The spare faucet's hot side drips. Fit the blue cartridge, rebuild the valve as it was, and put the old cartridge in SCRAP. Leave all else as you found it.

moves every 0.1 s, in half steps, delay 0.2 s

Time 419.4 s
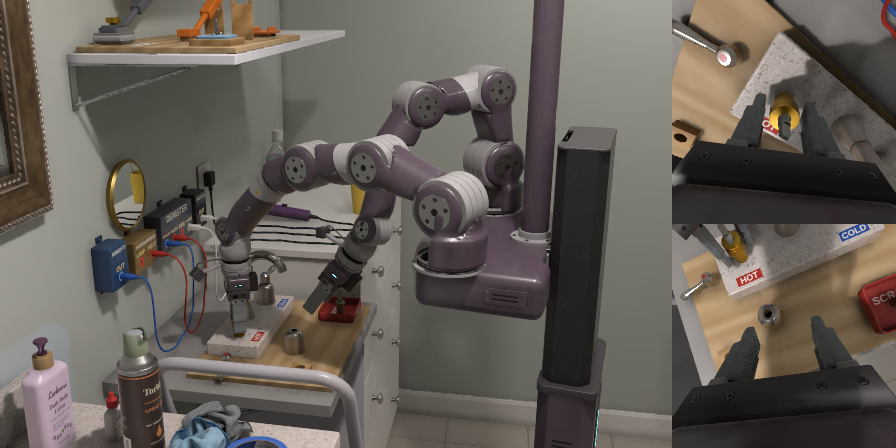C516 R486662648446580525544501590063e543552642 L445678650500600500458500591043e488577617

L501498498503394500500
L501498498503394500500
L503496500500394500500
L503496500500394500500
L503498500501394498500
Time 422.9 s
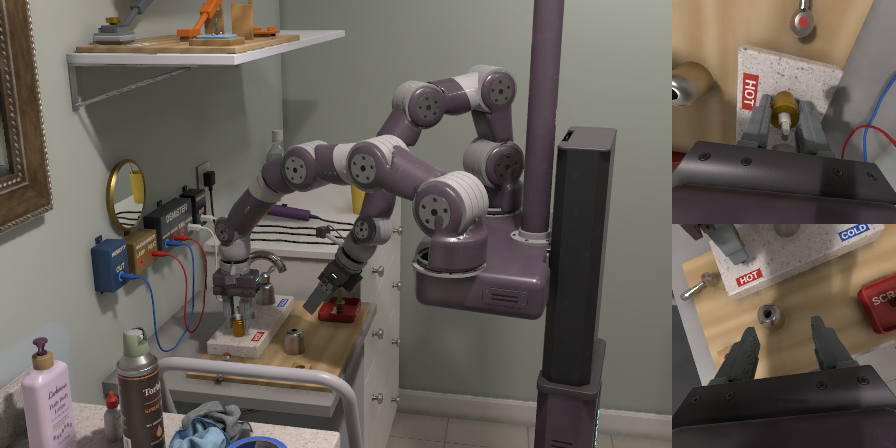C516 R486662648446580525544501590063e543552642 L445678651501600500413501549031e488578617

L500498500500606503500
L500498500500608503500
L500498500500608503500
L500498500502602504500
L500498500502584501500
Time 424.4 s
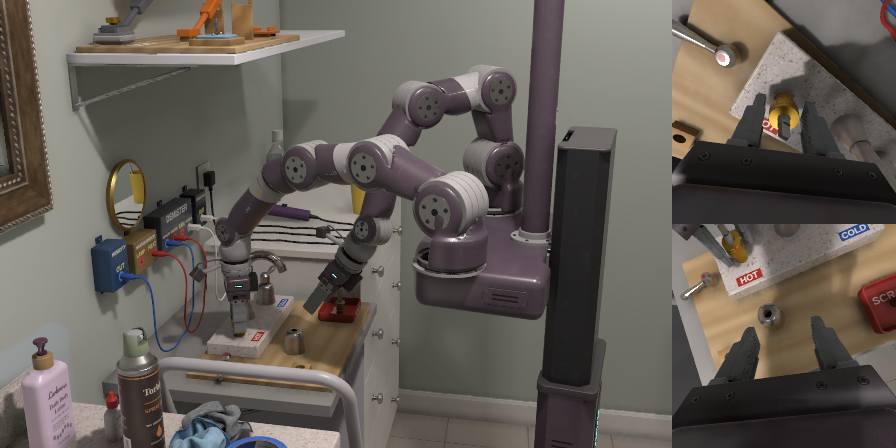C516 R487662648446580525544501590063e543552642 L445678650500600500458499591043e488577617

L503498500500394500500
L503498500500394500500
L500498500501394498500
L500498500501394498500
L503498500500394500500
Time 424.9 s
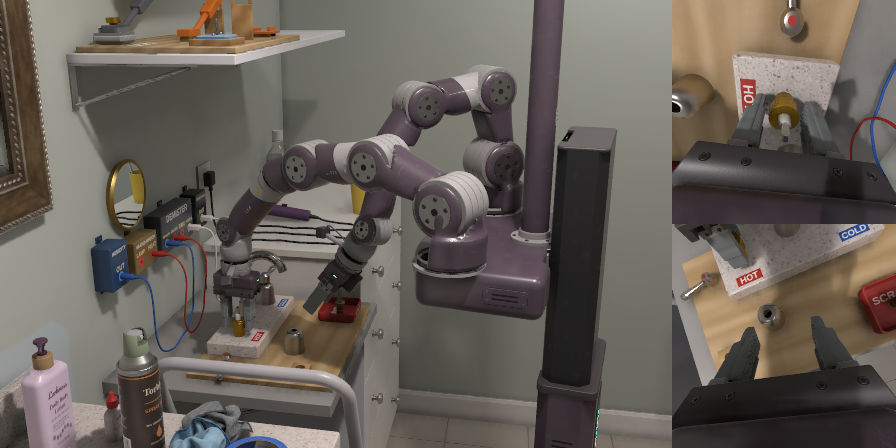C516 R487662648446580525544501590063e543552642 L445678650500600500400500501043e488577617

L503498500500394500500
L503498500501394498500
L501498498501394498500
L501498498500394500500
L503498500500394500500
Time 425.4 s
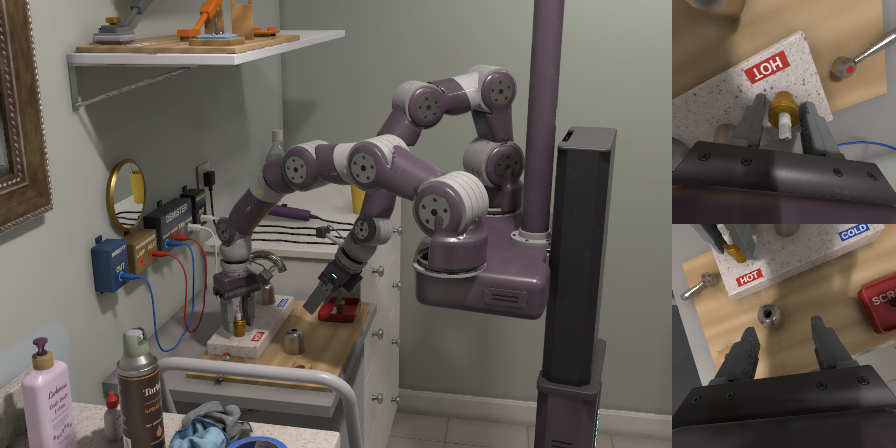C516 R487662648446580525544501590063e543552642 L445678650500600500448500415043e488578617

L503498500501398498500
L503498500501416498500
L503498500500440500500
L503498500500468500500
hold
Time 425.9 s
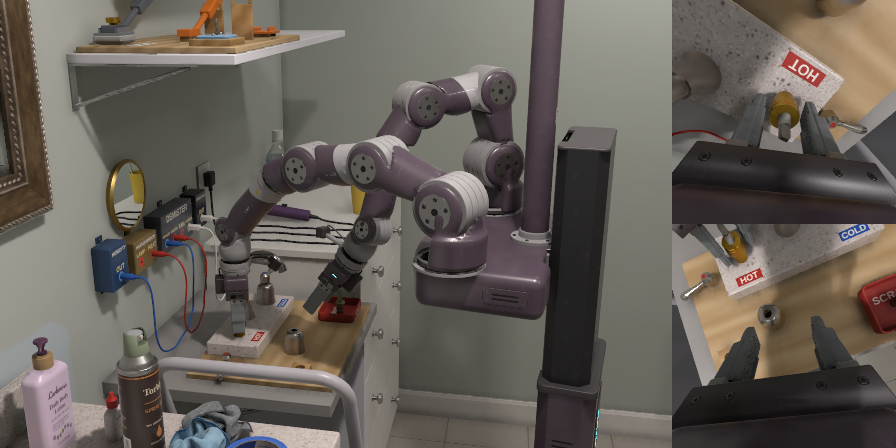C516 R486662648446580525544501590063e543552642 L445678650500600499524499403043e488578617

hold
L501498498502500501460
L501498498502500501460
L503498500500502500460
hold
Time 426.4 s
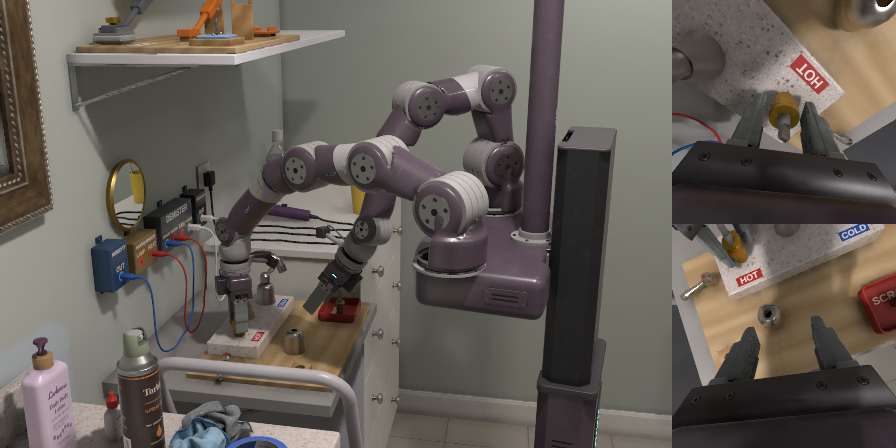C516 R486662648446580525544501590063e543552642 L445678650500600500533500406043e488578617

hold
L501498498499500502469
hold
L501494498
L501492498
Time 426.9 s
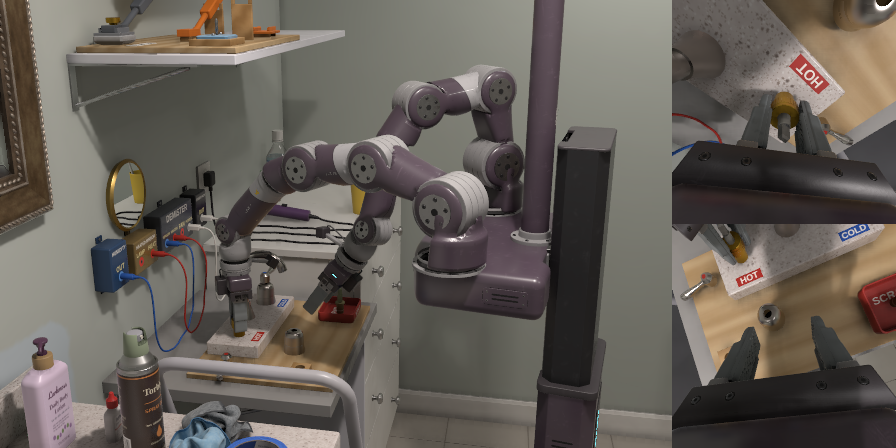C516 R487662648446580525544501590063e543552642 L445678650500600500532500405031e488578617

hold
L501492498500500500500
hold
hold
L501494498500514500500
L501496498500536500500
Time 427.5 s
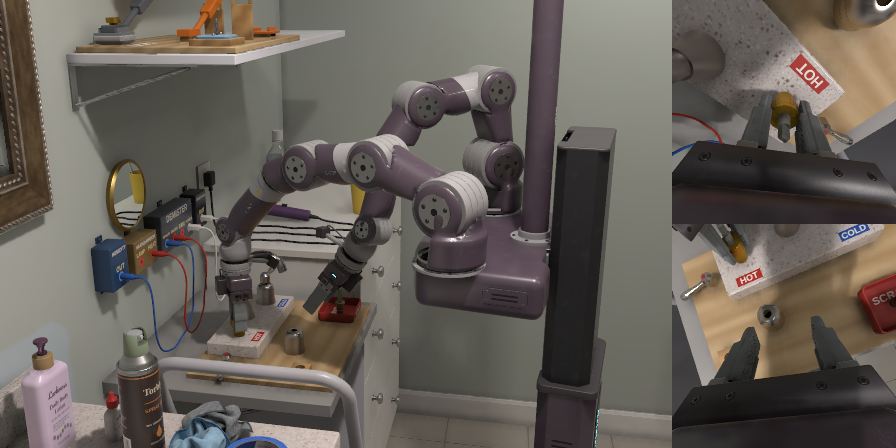C516 R486662648446580525544501590063e543552642 L445678650500600500531500405031e488577617

L501498498500566500500
L501498498499590502500
L501498498499600502500
L501498498499604502500
L501498498499604502500
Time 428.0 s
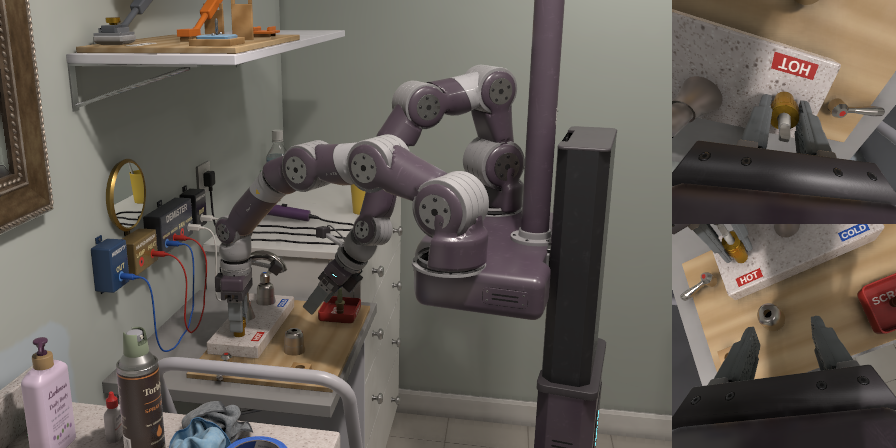C516 R487662648446580525544501590063e543552642 L445678650500600500467500406031e488578617

L501498498499602502500
L501498498499602502500
L501498498499604502500
L501498498500604503500
L501498498500604503500
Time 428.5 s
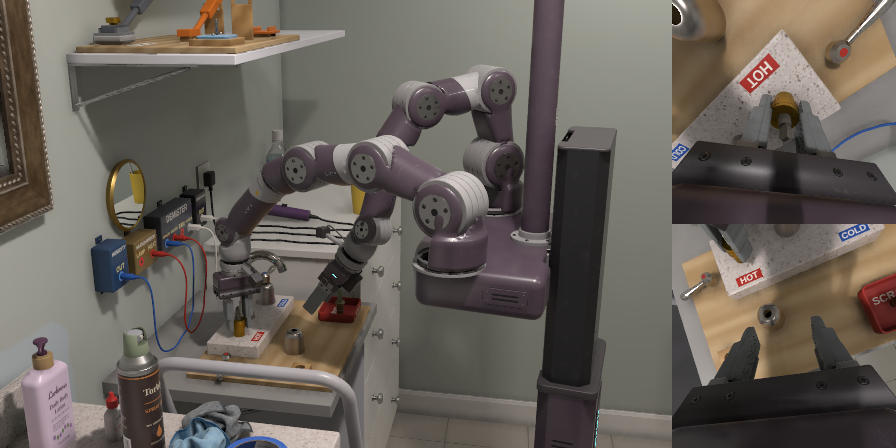C516 R487662648446580525544501590063e543552642 L445679651501600500403501476031e488578617

L501498498499604504500
L501498498499604504500
L501498498500604503500
L500498500500604503500
L500498500500602503500
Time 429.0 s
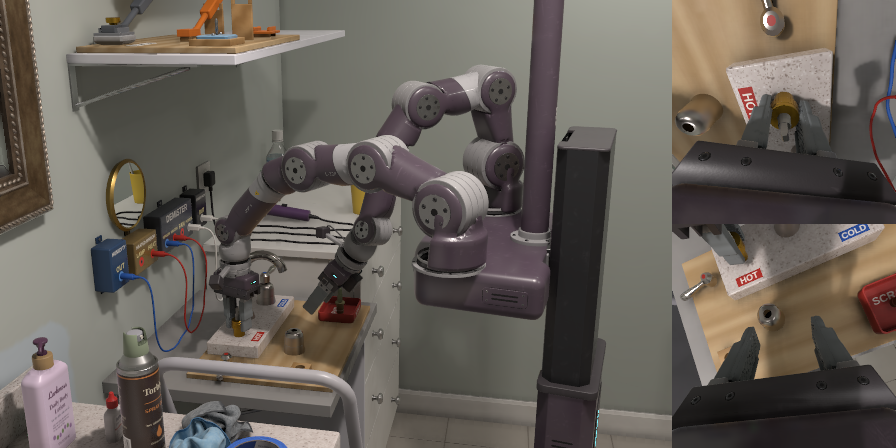C516 R486662648446580525544501590063e543552642 L445679651501600500428501569031e488578617

L500498500500602503500
L500498500500604503500
L500498500500600503500
L500498500502580501500
L500498500502558501512
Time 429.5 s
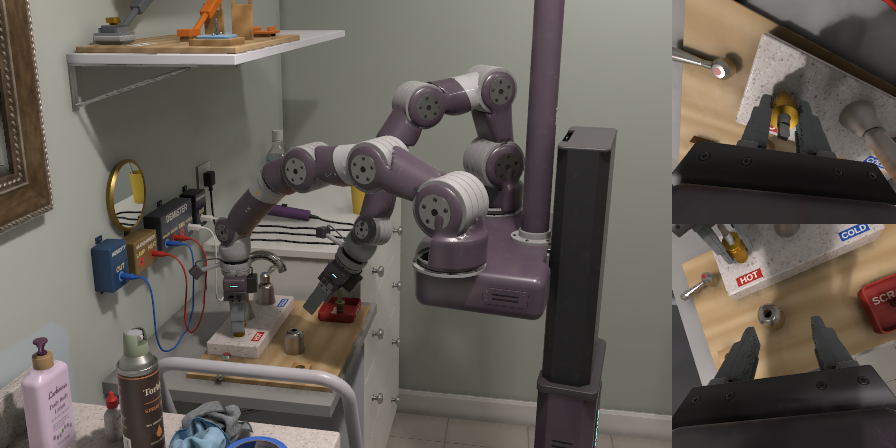C516 R487662648446580525544501590063e543552642 L445679650501600499525500597031e488578617

hold
L501498498502496501500
L501498498502450501500
L503498500500412500500
L503498500501396498500
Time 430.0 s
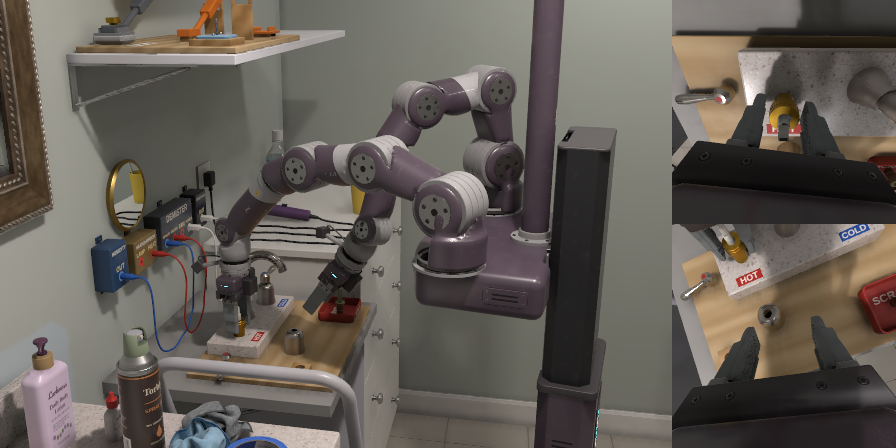C516 R486662648446580525544501590063e543552642 L445679650500600500517500598043e488578617

L503498500501394498500
L503498500500394500500
L503498500500394500500
L503498500500394500500
L501498498500394500500
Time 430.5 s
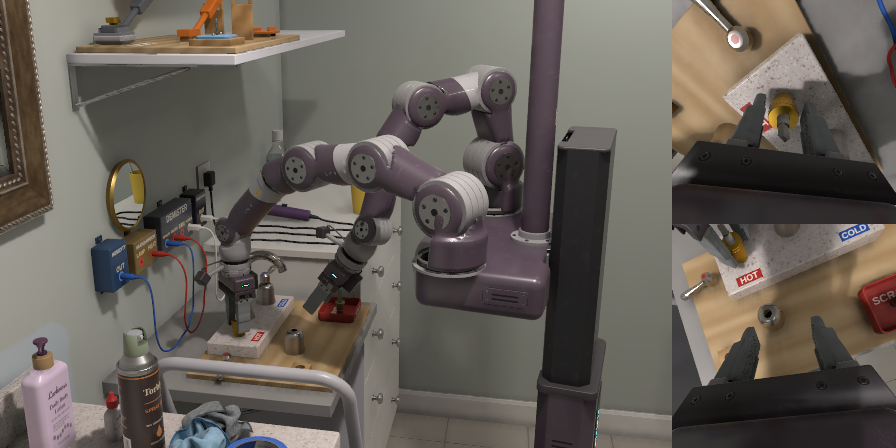C516 R486662648446580525544501590063e543552642 L445679651500600500425500566043e488578617

L501498498501394498500
L503498500501392498500
L503498500500394500500
L503498500500394500500
L503498500500394500500
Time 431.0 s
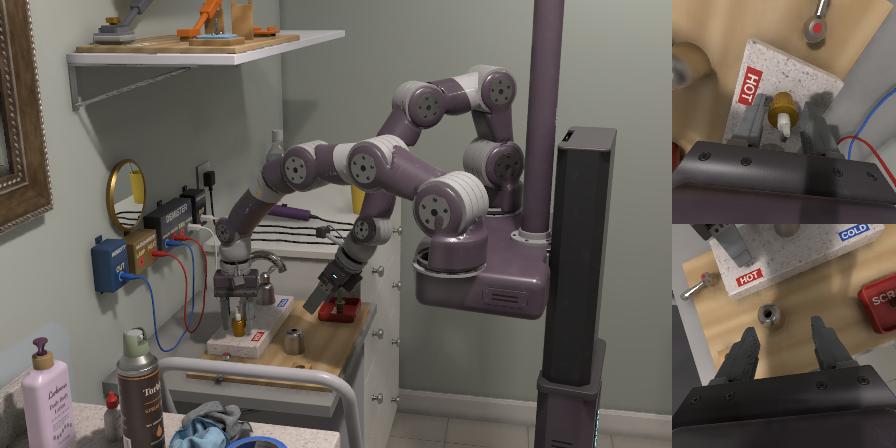C516 R486662648446580525544501590063e543552642 L445679650499600500404499471043e488578617

L501498498501394498500
L501498498501394498500
L503498500500394500500
L503498500500394500500
L503498500500398500500
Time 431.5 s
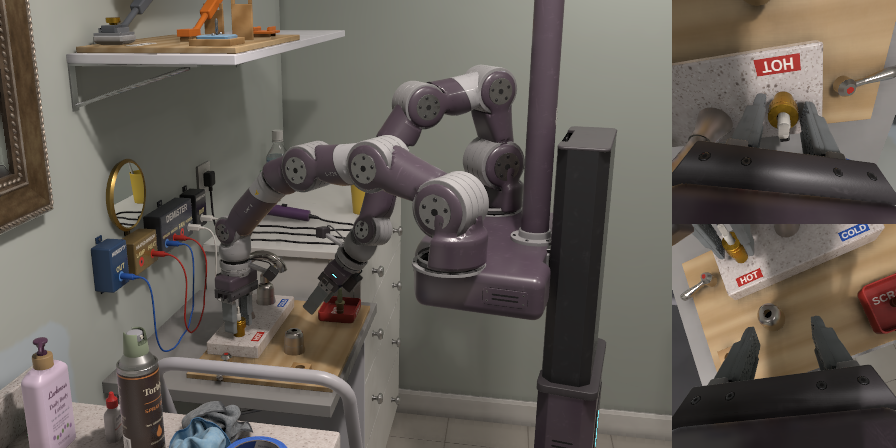C516 R486662648446580525544501590063e543552642 L445679650500600499476499403043e488578618

L501498498500416500500
L500498500502440501500
L502498501502468501500
L503498500
hold
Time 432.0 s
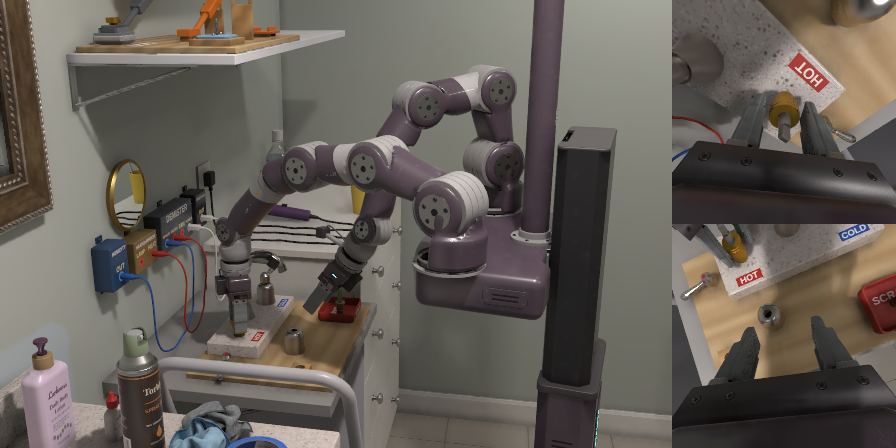C516 R486662648446580525544501590063e543552642 L445679651500600500533500406043e488578618

L501498498500500500460
L503498500500500500460
L503498500500502500469
hold
L503498500500508500500
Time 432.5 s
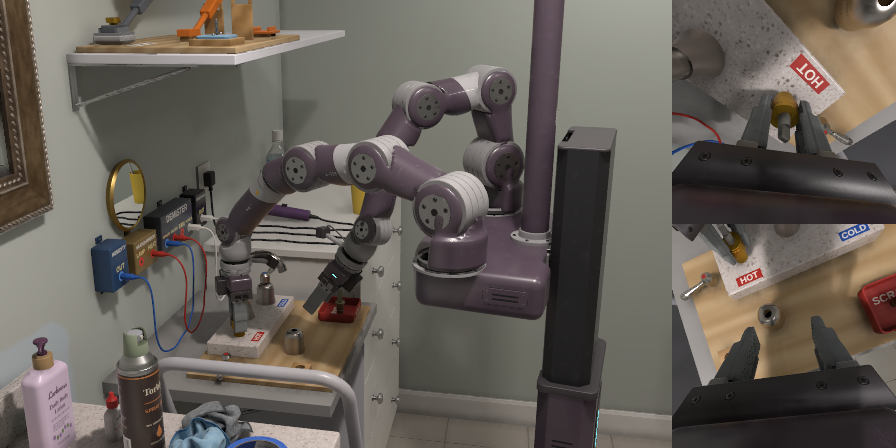C516 R486662648446580525544501590063e543552642 L445679650500600499533500405031e488578617

L503498500500546500500
L503498500500586500500
L503498500500602500500
L503498500499606502500
L501498498499608502500
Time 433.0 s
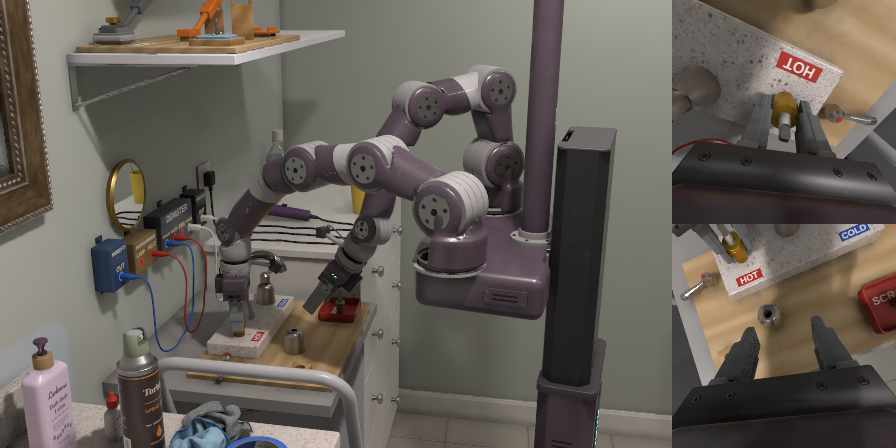C516 R486662648446580525544501590063e543552642 L445679650500600500479500402031e488578617

L501498498499608502500
L501498498499608502500
L501498498499608502500
L501498498499608502500
L501498498499606502500
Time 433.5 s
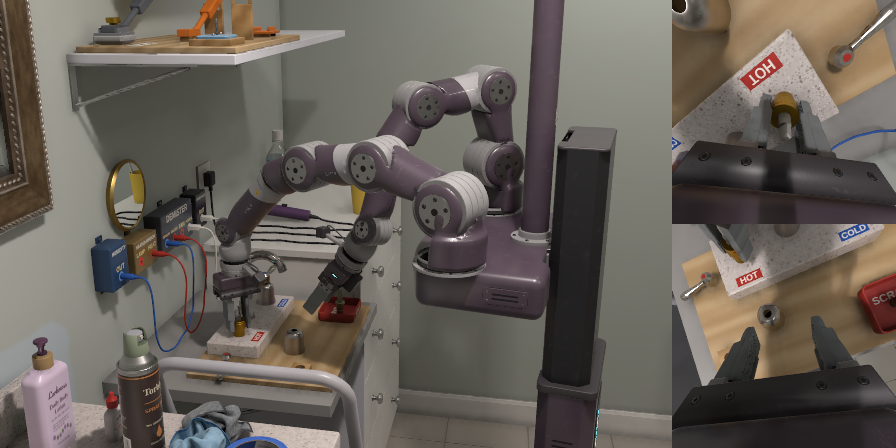C516 R487662648446580525544501590063e543552642 L445679651501600500402501479031e488578617

L501498498500608503500
L501498498500608503500
L500498497500608503500
L500498497500608503500
L500498497500606503500
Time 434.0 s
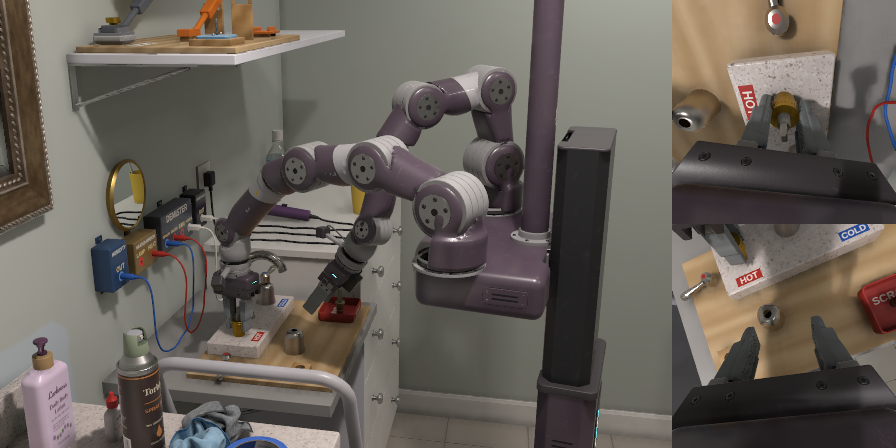C516 R487662648446580525544501590063e543552642 L445679651501600500432501573031e488578617

L498498499502608504500
L498498499502608504500
L498498499500602503500
L498498499500584503500
L500498500502562501500
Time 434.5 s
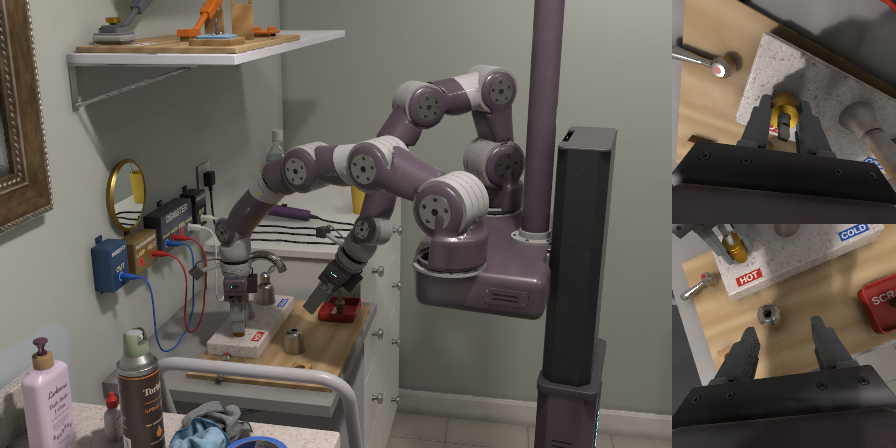C516 R487662648446580525544501590063e543552642 L445679650501600500515500599031e488578617

L504498498502534501500
hold
hold
L505498496500504497512
hold
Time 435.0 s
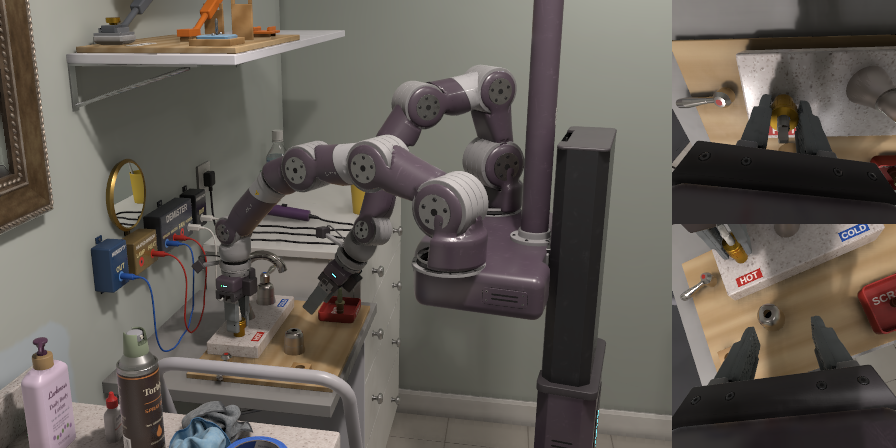C516 R486662648446580525544501590063e543552642 L444679651500600500542500591031e488578617

L504498498
hold
L502494501
L502476501
L503454500
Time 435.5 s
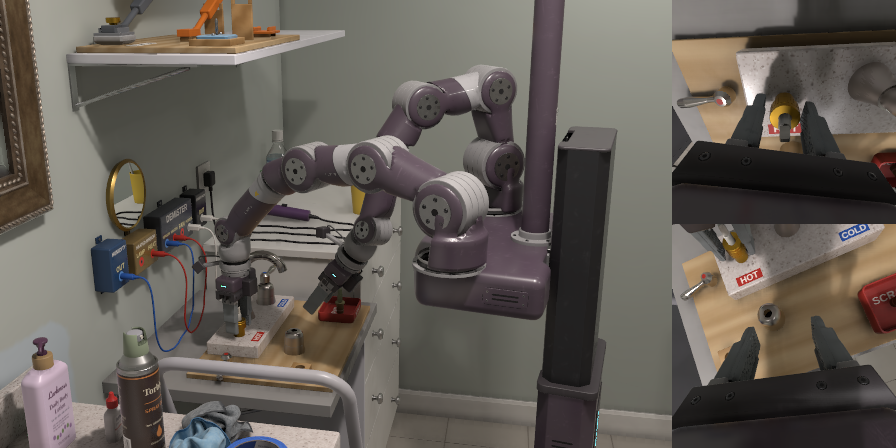C516 R486662648446580525544501590063e543552642 L445678650501600500544500590043e488578617

L502436497500496500500
L501430488500488500500
L495450458500480500500
L490478427500474500500
L487498410500472500500
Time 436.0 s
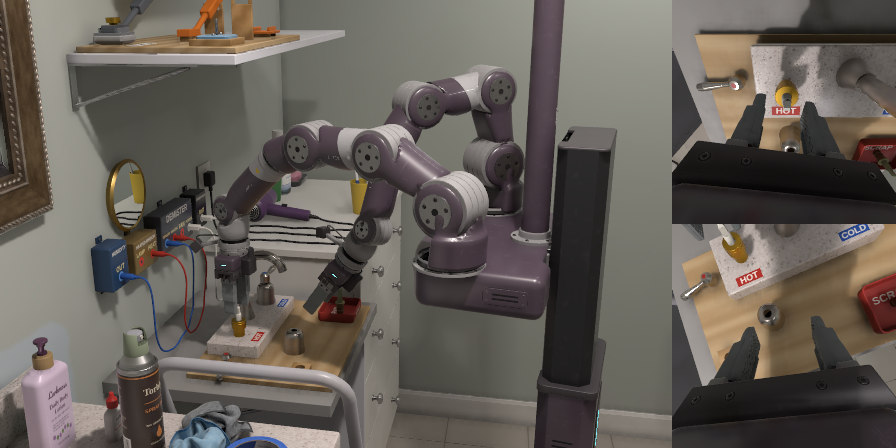C516 R487662648446580525544501590063e543552642 L444664646500600501536499593043e489564614

R498500499 L486506405498470499500
R488508496502500501500 L487510408498468499500
R476518493502500504500 L488514409498468499503
R462526491503500507500 L488518413499470502500
R458528490503500507500 L489518422499472502500
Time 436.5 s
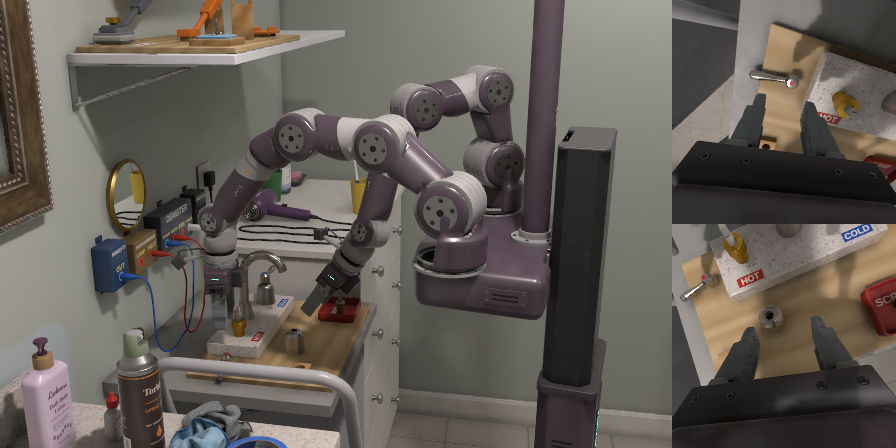C516 R482665647445579526544500590063e541555641 L440667619501600501504499600046e485559600

R467524491 L492512438498478499500
R477516494500500503500 L495508458498484499500
R490506498 L499504480
hold
L504496501499500502500
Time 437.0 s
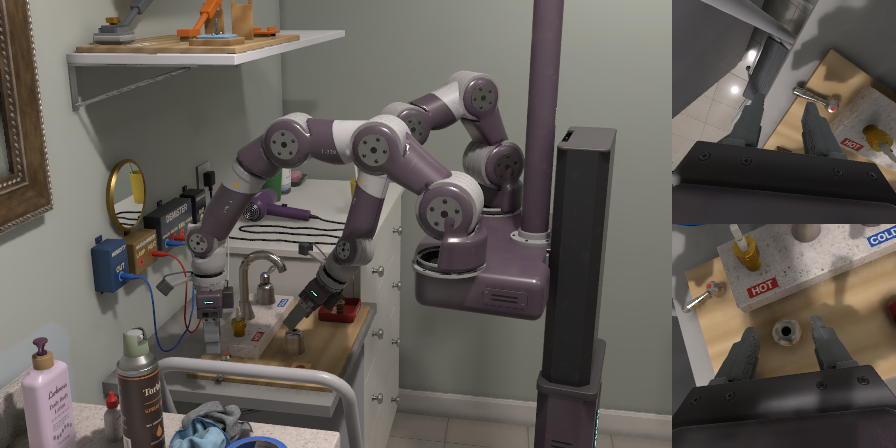C516 R475671645443577528544500590063e535563639 L437670607501600501489499599046e482560592

hold
L502498501
hold
hold
hold
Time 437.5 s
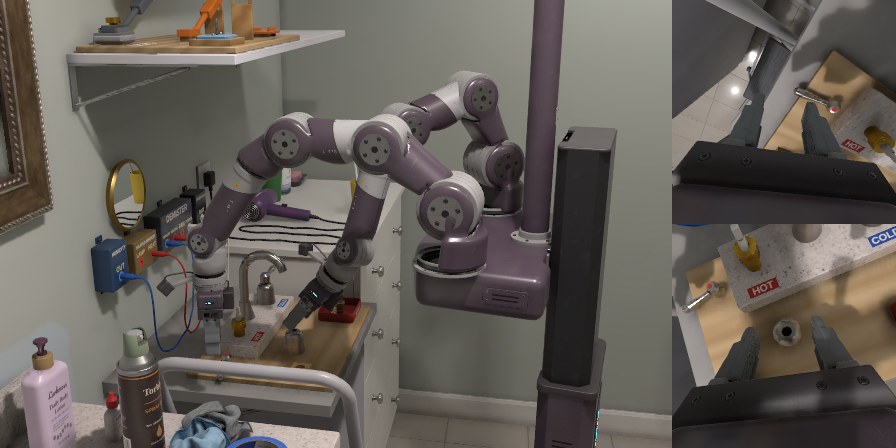C516 R475670645443577527544500590063e535563639 L438670607500600500489500599046e482560592

L500498503
hold
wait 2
R497516505502500501500 L503496502503464500500
R490534508 L503496502507428497500
R490542508502500501500 L502498501510418497500
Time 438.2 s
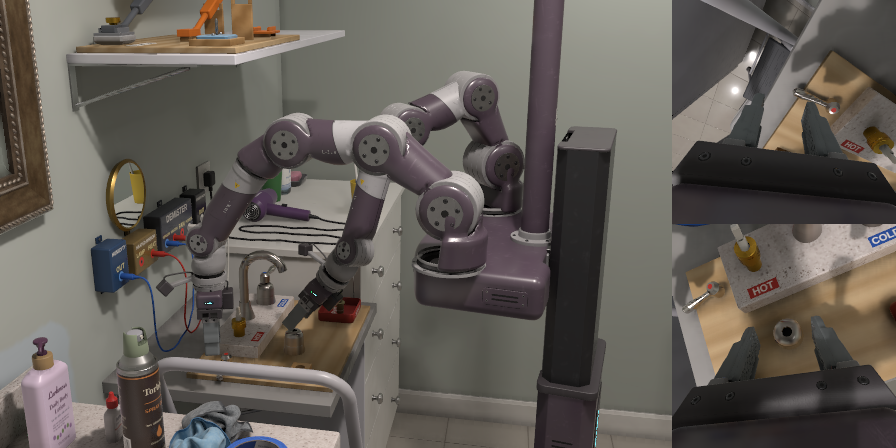C516 R475672645443577528544500590063e535564639 L438670607500600501478499598046e482560592

R492542504 L502498501508418496500
R495534504500500503500 L503498502506416495500
R499524504 L505498503507416493500
R500512503 L503498502509418491500
R502504501500500500460 L502498501509418491500
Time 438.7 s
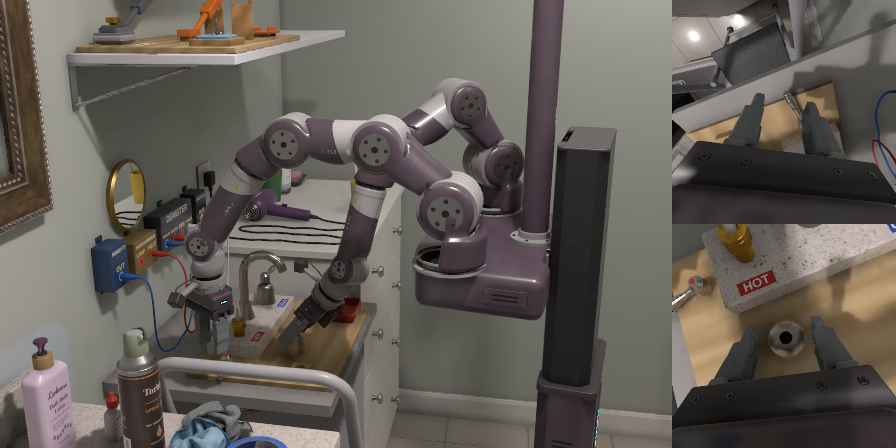C516 R472682647442576529544500590063e532575639 L438670608501600509414496551046e481560590

R502502501500500500460 L503498502507418490500
R503502500500500500460 L502496504505424489500
R503502500500500500490 L502498501503454492500
R503502500498500499490 L502498501501486498500
R502502501498500499490 L502498501
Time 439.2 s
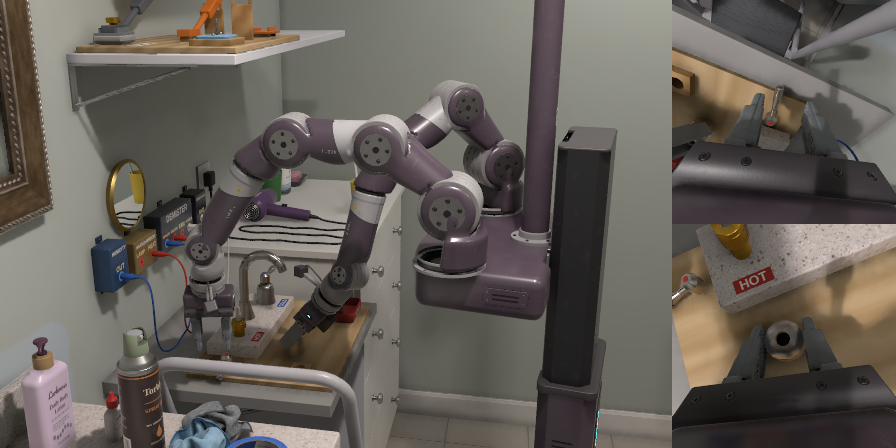C516 R472683647442576529544500590044e531576639 L438670608501599515401503487046e481560588

hold
hold
hold
R500480500 L502498501503464492500
R497454500 L503498502506430487500
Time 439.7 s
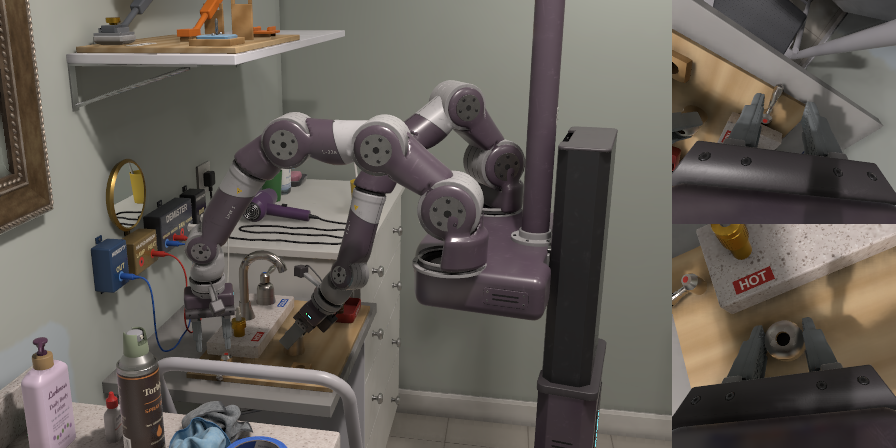C516 R472683647442576528544500590044e531576639 L438670608501599515401503485046e481559588

R487432501 L503496502508418486500
R478422499 L503496502506418485500
R461424500 L503498502507420483500
R444434500 L503498502508420481500
R434450500 L500498503507420480500
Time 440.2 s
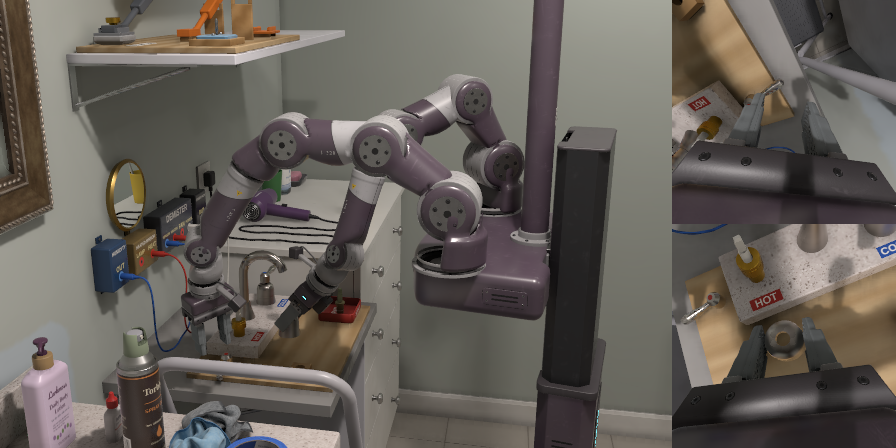C516 R468668646442577528544500590044e532562640 L438670608502598521433516428046e480559586

R434462500 L500498503506420477500
R447472499 L503498502506420477500
R464480499500498503500 L503496502506420477500
R483488500 L503496502507420476500
L505496503506420475500
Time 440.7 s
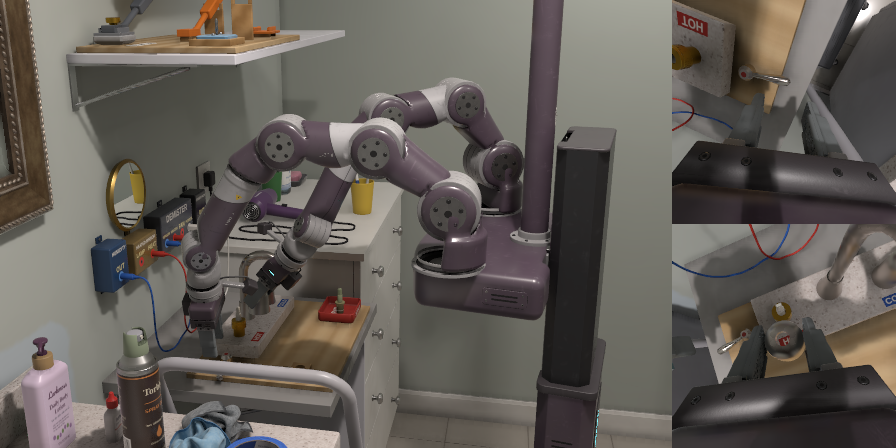C516 R450657646442577528544500590044e525558641 L437670609503596528515528405046e479559584

L503496502505422472500
L503498502505422472500
L503498502506422470500
L503498502506424470500
L502496504506424470500
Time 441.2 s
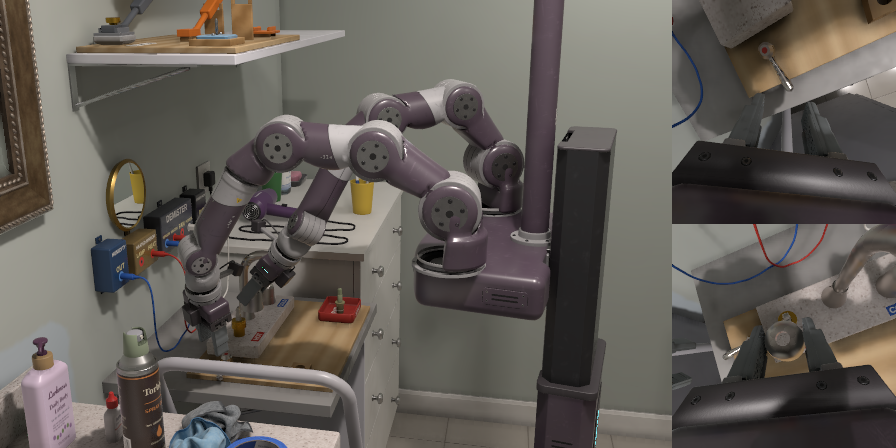C516 R450657646442576528543500590044e525558641 L438669609504594534577519439046e478560582

L503496502506430470500
L503498502504456481500
L502498501
hold
hold
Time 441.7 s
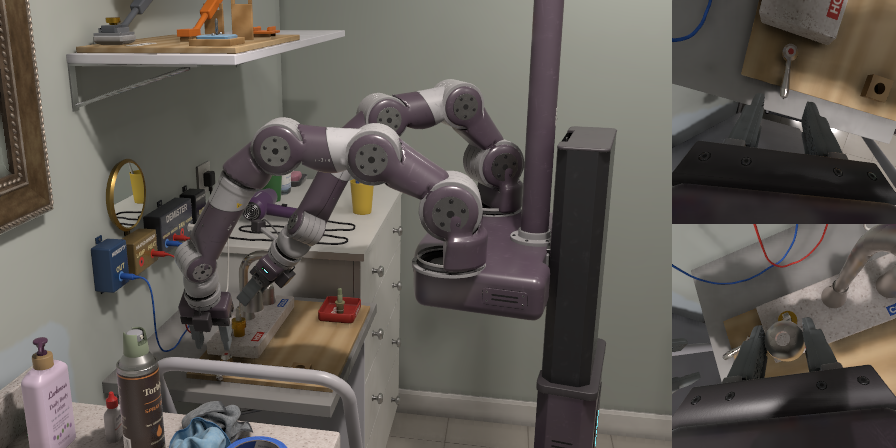C516 R450657646442576528543500590044e525558641 L438669610504591541600499492046e477561580

hold
hold
R480496515
R456498528
R459518527
R474542516
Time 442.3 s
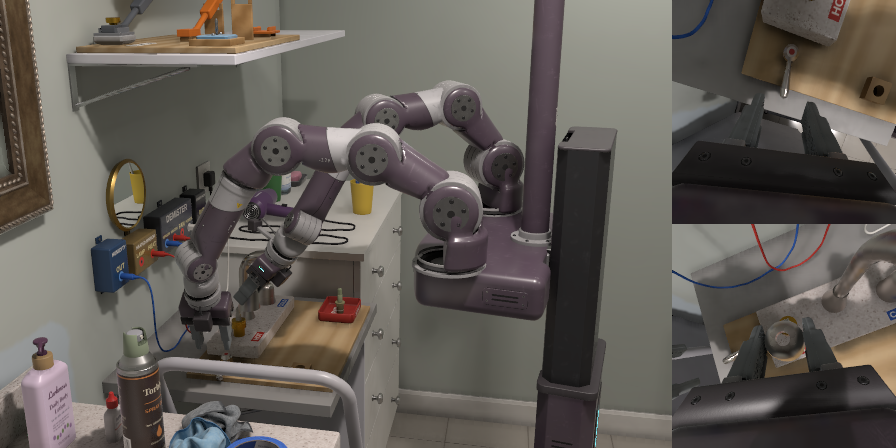C516 R443657650442576528543500590044e522559643 L438669610504591541600500491046e477560580

R489546509
R500542503
R504534501
R504526501
R504522501
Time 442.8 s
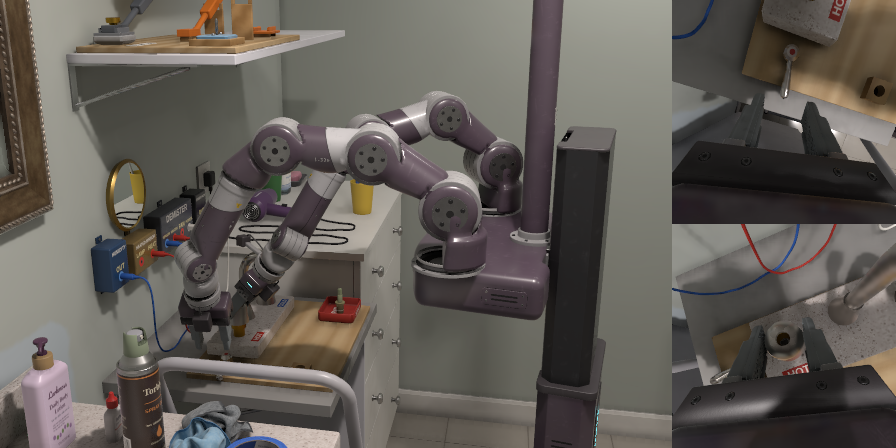C516 R441669651442576528543500590044e518571644 L438669610504591541600500491046e477560580

R503520500
R504522501
R504520501
hold
hold
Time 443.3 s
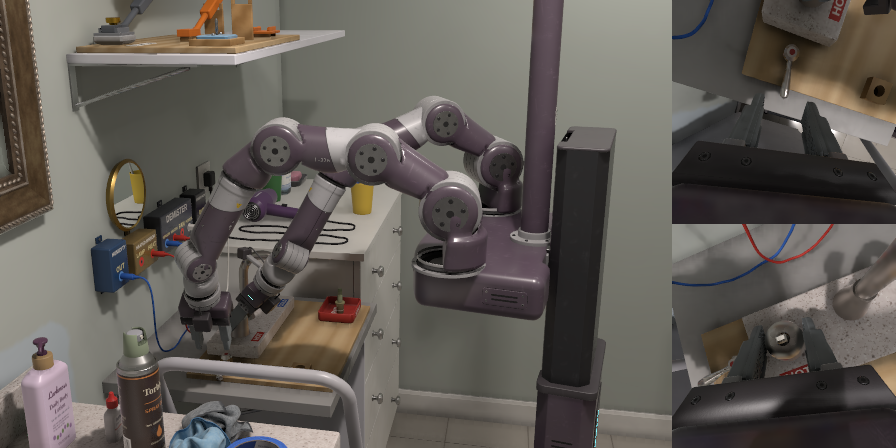C516 R441675651441576528543500590044e517577644 L438669610504591541600500491046e477560580

R503502502
hold
R503502502500500500520
hold
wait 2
R506492499
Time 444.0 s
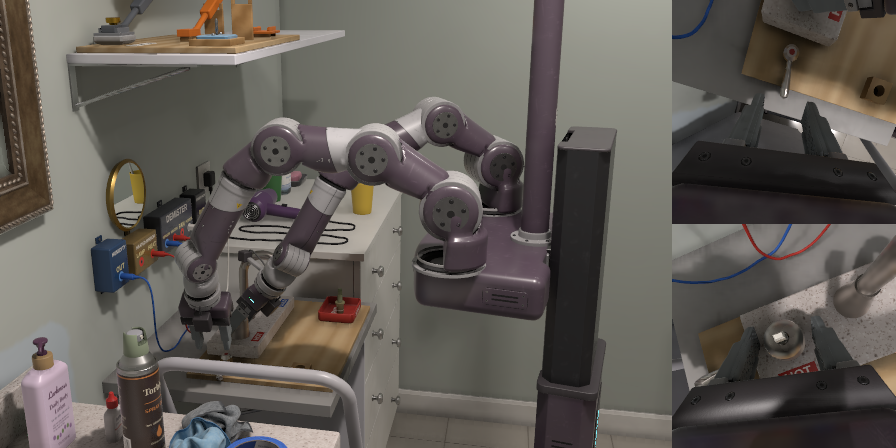C516 R441676652442576528543500590064e517577644 L438669610504591541600499491046e477561580

R513476495
R526458491
R545448488
R566450490500502497500
R582466494
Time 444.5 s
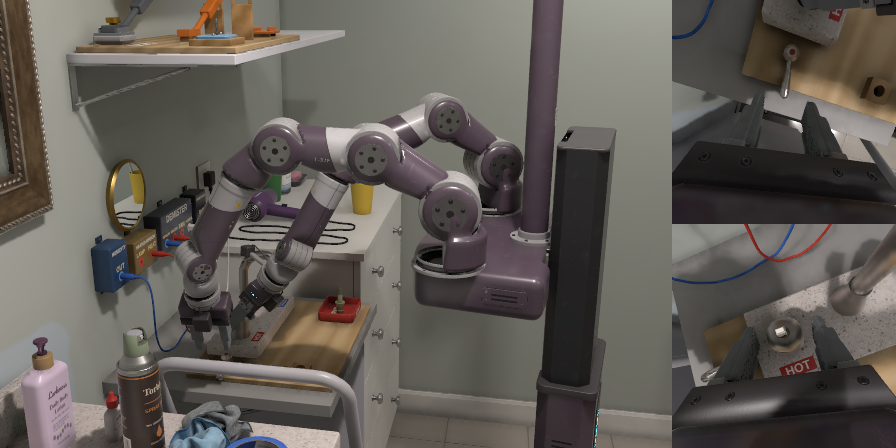C516 R446668649441576528543500590064e521569643 L438669610504591541600499491046e477560580

R594482498498500496500 L502500504
R598492500497500493500 L505506518510500500500
R598496500 L507514532520500499500
R595496501499502494500 L509522543528500498500
R588496500 L510526549531500497500
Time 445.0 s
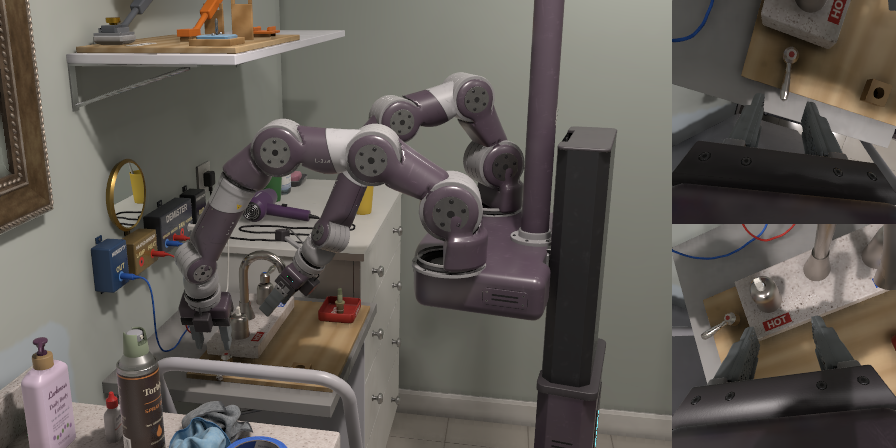C516 R468663648444578527543500590064e535557642 L438670612505589545600499491046e476564580

R569498502498502496500 L509522543527498500500
R549498503 L507514532520498499500
R528498502 L505506518512500501500
L501500506504500501500
hold
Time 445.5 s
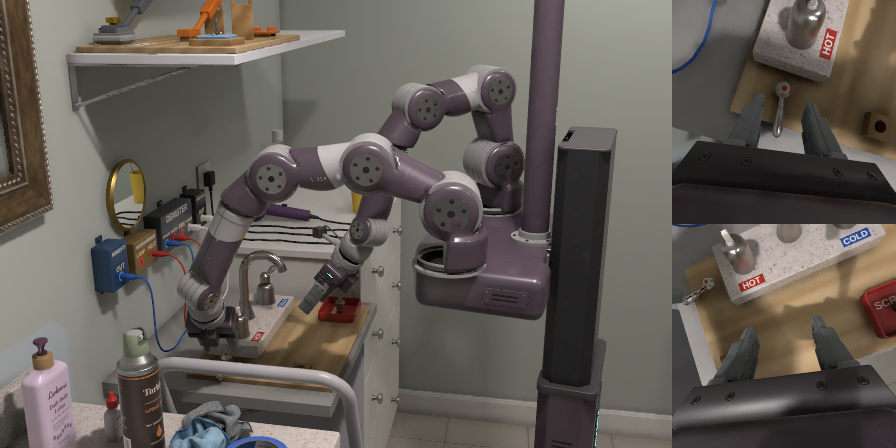C516 R486662648446580526544500590064e544553642 L440676623506577564600499491046e474574580

L503498500
hold
hold
L504498501
L504498501
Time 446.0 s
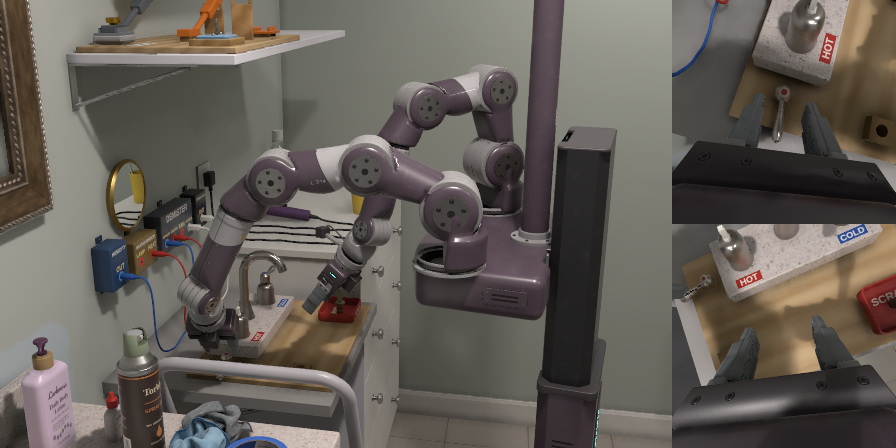C516 R486662648446580526544500590064e544553642 L440676623506576565600500491046e474574580

hold
hold
L505510521
L507524539
L505532542502500501500
L504534537
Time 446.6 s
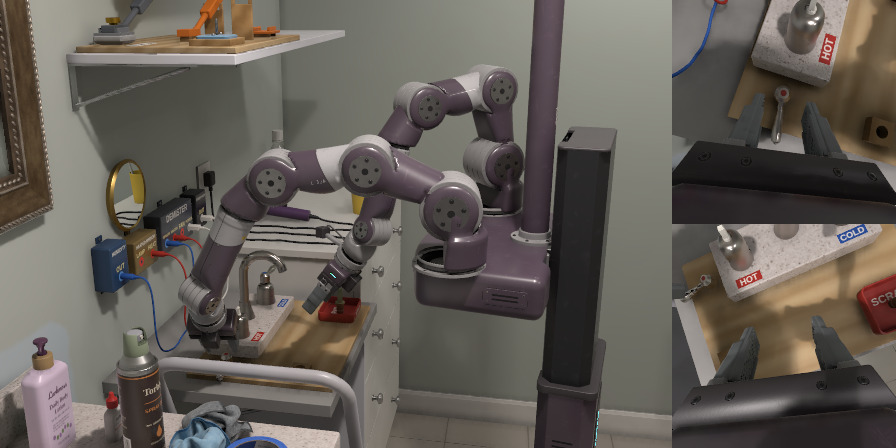C516 R486662648446580527544500590064e544553642 L441678626506576565600499491046e474577583

L503530527
L504524515
L503514507
L502506501500500500460
L503502500500500500460
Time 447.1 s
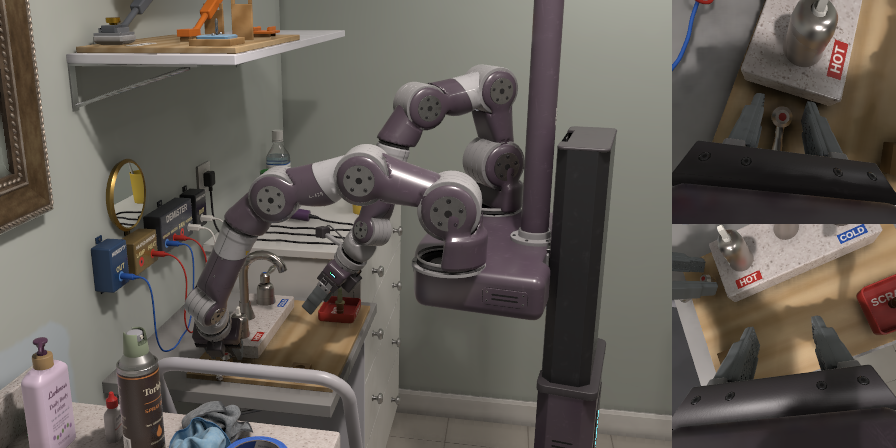C516 R486662648446580526544500590064e544553642 L441687633506576565600500491046e474585587

L503500500500500500468
hold
hold
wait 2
L503474500497502500500
L503444502494506501500
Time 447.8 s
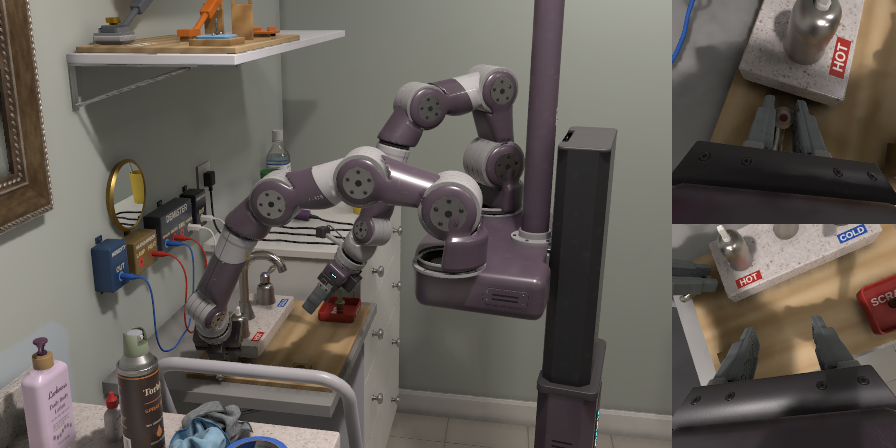C516 R486662648446580526544500590064e544553642 L441687633506576565600500491023e474585587

L505418506490514503500
L510408514486520502500
L512412538489516502500
L513428558493510500500
L514450556
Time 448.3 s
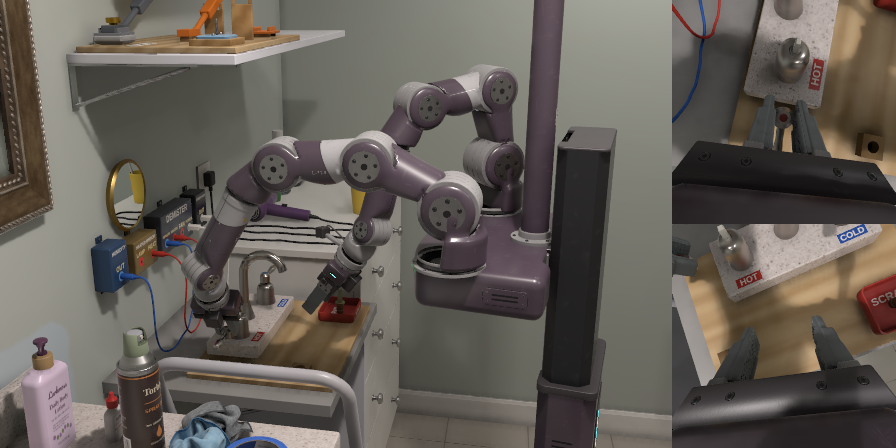C516 R486662648446580527544500590064e544553642 L442668637511581557598501480023e477567591

L511468544
L507484525
hold
hold
hold
